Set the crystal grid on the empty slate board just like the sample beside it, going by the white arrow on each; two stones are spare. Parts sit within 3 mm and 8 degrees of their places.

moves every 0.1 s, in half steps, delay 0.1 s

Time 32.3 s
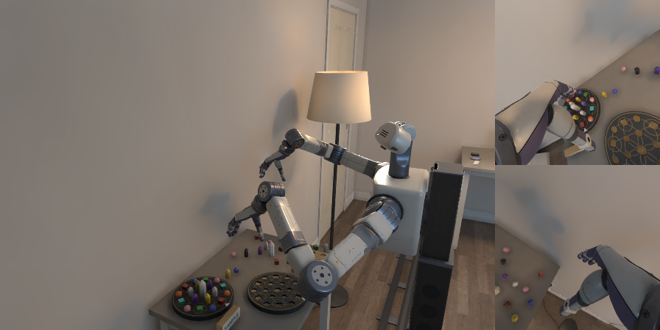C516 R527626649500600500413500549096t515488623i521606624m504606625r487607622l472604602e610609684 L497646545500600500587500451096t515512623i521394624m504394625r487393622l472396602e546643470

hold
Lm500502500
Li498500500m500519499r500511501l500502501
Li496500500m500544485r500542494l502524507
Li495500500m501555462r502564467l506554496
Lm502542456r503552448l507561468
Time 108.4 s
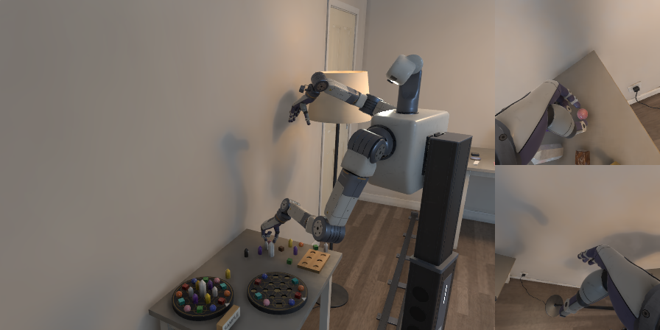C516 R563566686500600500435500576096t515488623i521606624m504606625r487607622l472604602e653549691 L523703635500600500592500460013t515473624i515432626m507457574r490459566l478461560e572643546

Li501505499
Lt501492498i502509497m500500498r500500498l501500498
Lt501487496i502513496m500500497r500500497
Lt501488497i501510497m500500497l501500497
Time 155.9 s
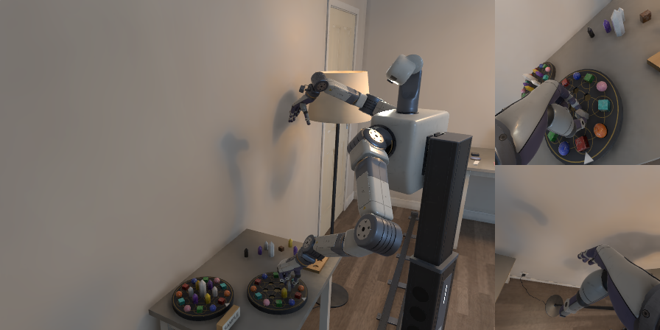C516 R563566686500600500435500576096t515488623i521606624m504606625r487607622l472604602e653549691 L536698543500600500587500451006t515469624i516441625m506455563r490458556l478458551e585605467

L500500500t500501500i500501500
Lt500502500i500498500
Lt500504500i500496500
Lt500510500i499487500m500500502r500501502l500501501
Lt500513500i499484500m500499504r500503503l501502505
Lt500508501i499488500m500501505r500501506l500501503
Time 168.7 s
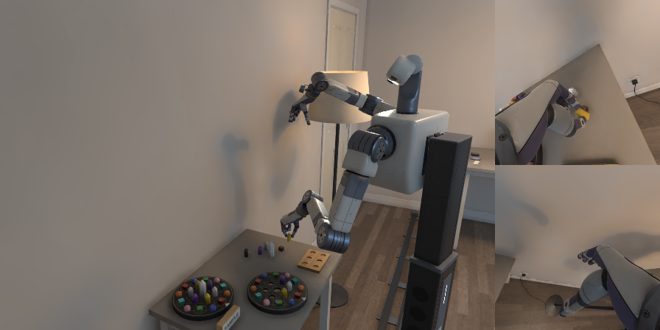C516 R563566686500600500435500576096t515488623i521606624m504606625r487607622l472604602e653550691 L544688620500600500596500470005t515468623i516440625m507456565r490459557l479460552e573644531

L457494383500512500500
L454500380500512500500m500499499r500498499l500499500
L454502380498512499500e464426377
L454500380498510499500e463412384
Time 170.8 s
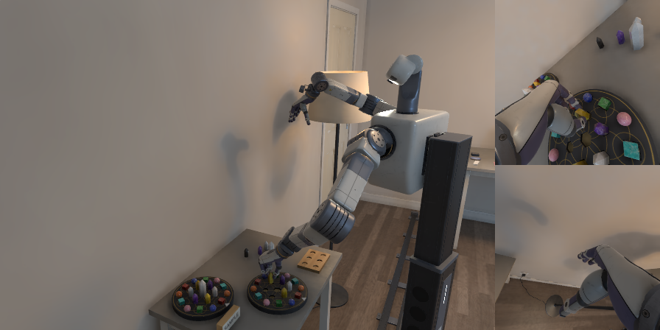C516 R563566686500600500435500576096t515488623i521606624m504606625r487607622l472604602e653550691 L519696553500600501586500449005t515468623i516440625m507455563r490457556l478458551e556599475

L500512500
L500506500
hold
hold
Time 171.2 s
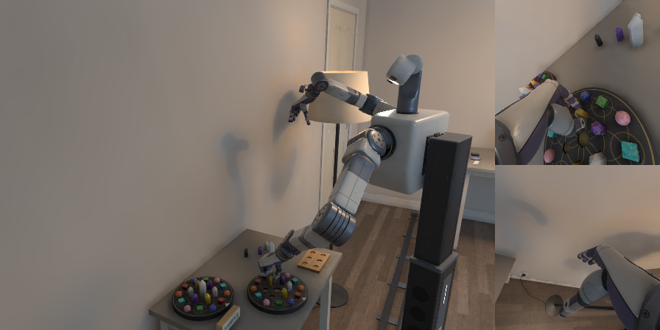C516 R563566686500600500435500576096t515488623i521606624m504606625r487607622l472604602e653550691 L519698553500600501586500449005t515468623i516440625m507455563r490457556l478458551e557601475

hold
Lt501492498i502510497
Lt500497499i500503499
L500500500t500501500i500499500
Lt500503500i499497500
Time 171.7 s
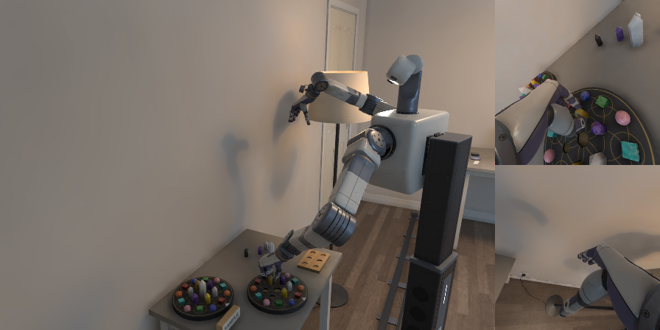C516 R563566686500600500435500576096t515488623i521606624m504606625r487607622l472604602e653550691 L519698553500600501586500449006t515468624i516440625m507455563r490457556l478458551e557601475

Lt500505500i500495500
Lt500514500i500485500m500501505r500502504l501502502
Lt500511500i500487500m500501504r500501504l500501503
Lm500502508r500502507l501502506
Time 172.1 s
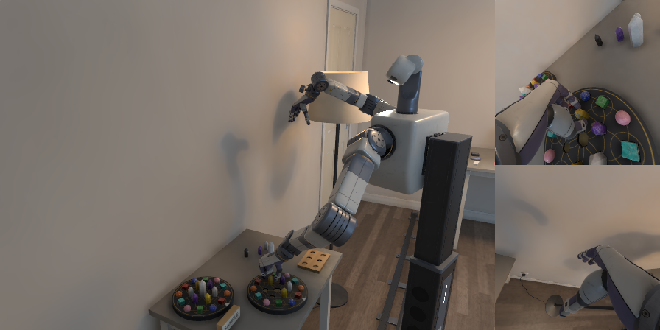C516 R563566686500600500435500576096t515488623i521606624m504606625r487607622l472604602e653550691 L519698553500600501586500449015t515475624i515433625m507455563r490458556l478459551e557601475

Lm499501507
Lt500501501m499500506r500500504l500501502
Lr500500502l500500502
Lm500499502r500500502
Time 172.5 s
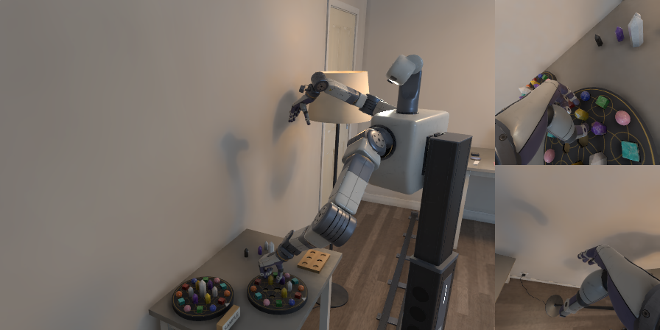C516 R563566686500600500435500576096t515488623i521606624m504606625r487607622l472604602e653550691 L519698553500600501586500449027t515482624i515424625m506457572r490459563l479461557e557601475

L500496500m500500501
L500486500r500500502l500500501
L499472502
L500454509
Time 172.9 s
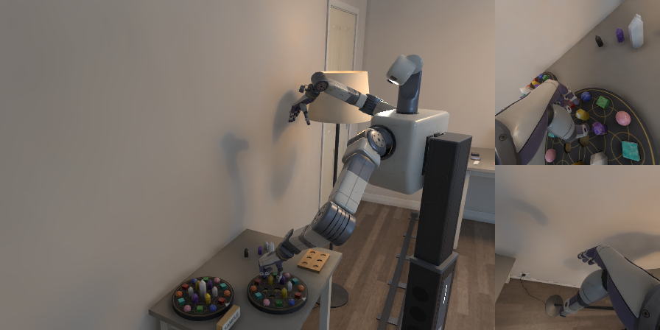C516 R563566686500600500435500576096t515488623i521606624m504606625r487607622l472604602e653550691 L519697553500600501586500449027t515482625i515424625m506456574r490459566l478461559e557600475

L499442522l501500501e467460501
L500440550
L496446579
L496466603
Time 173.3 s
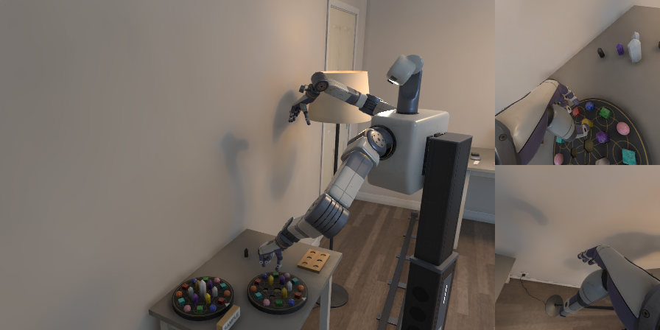C516 R563566686500600500435500576096t515488623i521606624m504606625r487607622l472604602e653550691 L519686559500600501586501449027t515482625i515424625m506457574r490459566l479461560e552594475

L497482617
L498496624
L497498627
L498500626
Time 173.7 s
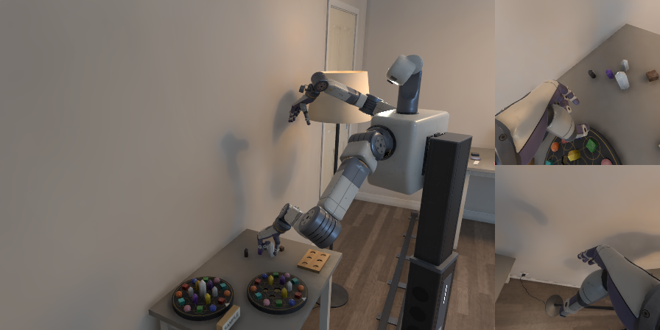C516 R563566686500600500435500576096t515488623i521606624m504606625r487607622l472604602e653550691 L518683581500600501586500449027t515482625i515424625m506457574r490459566l479461560e550609486

L498498626498500499500
L498498626
L496500625e495554618
L498504615e498540610
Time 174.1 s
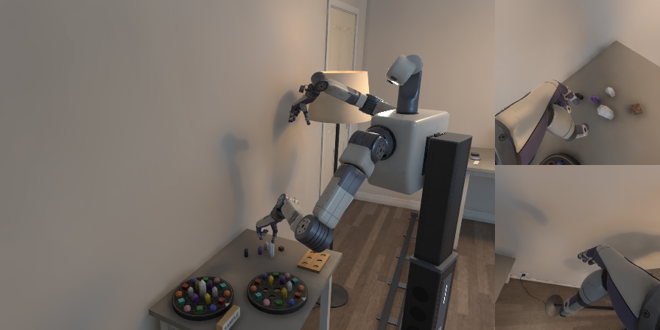C516 R563566686500600500435500576096t515488623i521606624m504606625r487607622l472604602e653550691 L518683605501600500586499449027t515482625i515424625m506457574r490459566l479461560e550626507

L497510601
L498524574
L501538544
L499542517
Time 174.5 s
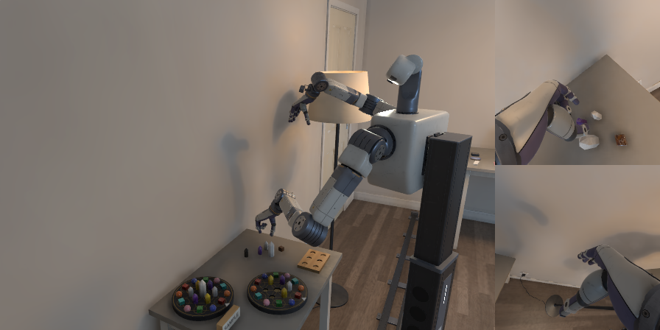C516 R563566686500600500435500576096t515488623i521606624m504606625r487607622l472604602e653549691 L518686623501600500586499449027t515482625i515424625m506457574r490459566l479461560e551632527

L500538504
L500526500
L500516500
L500506500
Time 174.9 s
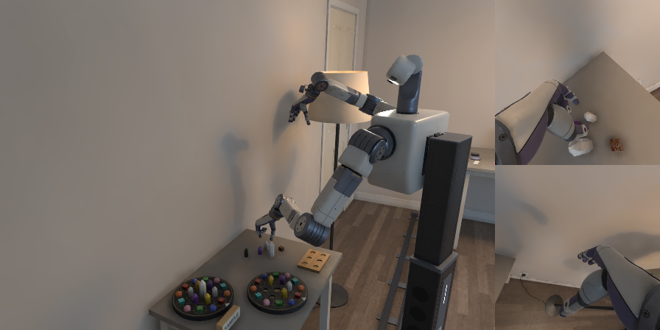C516 R563566686500600500435500576096t515488623i521606624m504606625r487607622l472604602e653550691 L517692625501600500586500449027t515482625i515424625m506457574r490459566l479461560e553634530

hold
hold
hold
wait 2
L502518501500502500500t500488500i500511501
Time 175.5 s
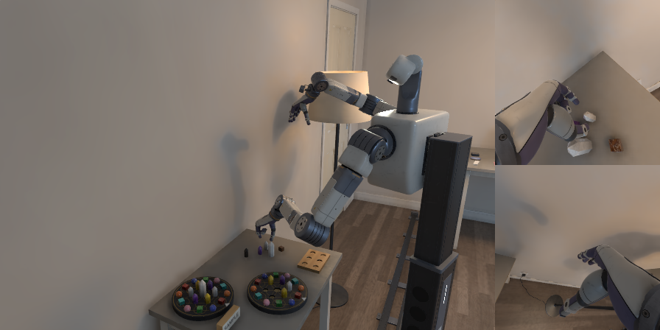C516 R563566686500600500435500576096t515488623i521606624m504606625r487607622l472604602e653550691 L517693625500600500586500449027t515482625i515424625m506457574r490459566l479461560e553634530

L502536501
L504542502t500488500i500511500
L502534501499502502500t500497499i500504499
L502522501t501493498i501508498m500500499r500500498l500500499
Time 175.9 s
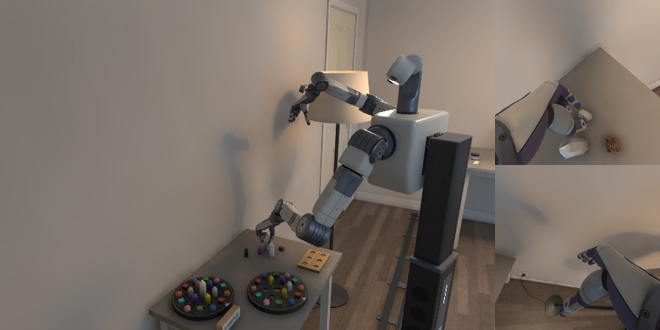C516 R563566686500600500435500576096t515488623i521606624m504606625r487607622l472604602e653550691 L518699625500600500586500449010t515470625i516435626m506457574r490459566l479461560e554635531

L500514500t500500499i500502500m500500501r500501500l500501500
Lt500495499i500506499m500500499r500500499l500500499
Lt500491498i501510497m500500497r500500497l500500497
Lt501488497i502512496l501500497
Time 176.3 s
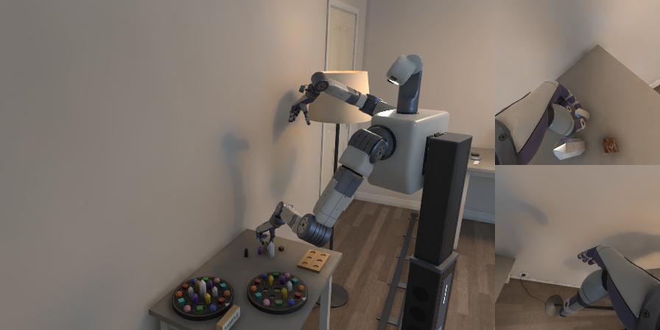C516 R563566686500600500435500576096t515488623i521606624m504606625r487607622l472604602e653550691 L518701625500600500585500448006t515468624i516438625m506457574r490460566l479461559e555636532

Lm500500497r500500497l501500497
Lt501488496i502512496m500500497r500500497l501499498
L500492500m500500497l500500498
L500480500m500500497r500500497l500500498
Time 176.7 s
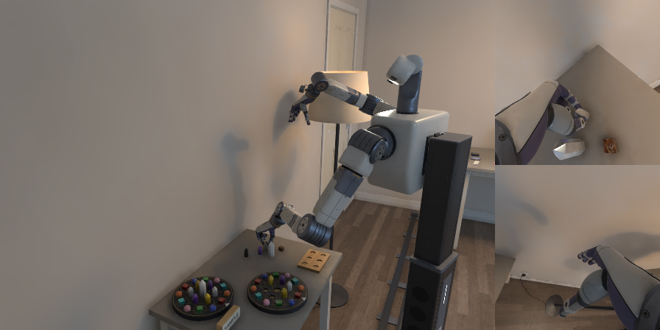C516 R563566686500600500435500576096t515488623i521606624m504606625r487607622l472604602e653550691 L518701625500600500585500448004t515467623i516439625m506456569r490460561l479460555e555636532

L500460500e484490491
L500440500m500500497r500499497l500499498
L499422497
L499416493m500500497l500499498
